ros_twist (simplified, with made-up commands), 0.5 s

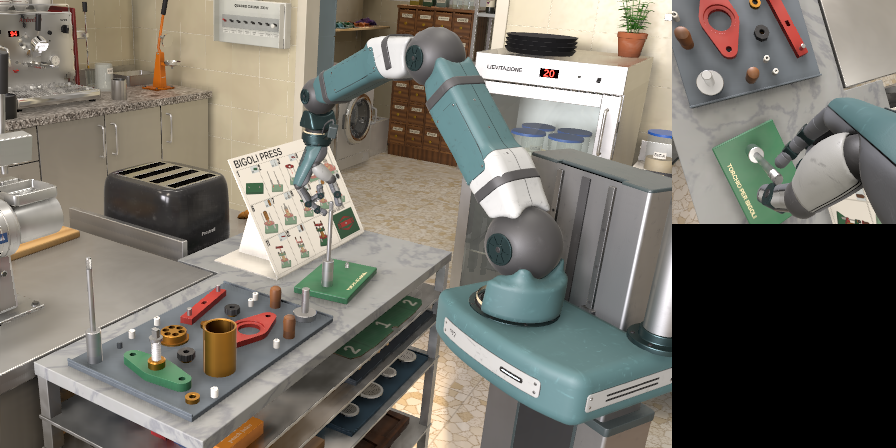R 94 -539 209, -53 29 -80, 70 -39 -60, 12, tips 15 28 125, 15 65 125, 7 44 74. Base. Camera 809 715 670, -48 -82 -33, -87 49 6

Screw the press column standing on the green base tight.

twist: {linear: {x: -0.001, y: 0.006, z: 0.001}, angular: {x: -0.01, y: 0.00, z: 2.18}}
gripper: {position: 0.011}
thumb: {thumb_x: 0.000, thumb_y: 0.000, thumb_z: 0.000}
index: {index_x: 0.000, index_y: 0.000, index_z: 0.000}
middle: {middle_x: 0.000, middle_y: 0.000, middle_z: 0.000}
cmd_vel: {linear: {x: 0.000, y: 0.000}, angular: {z: 0.000}}
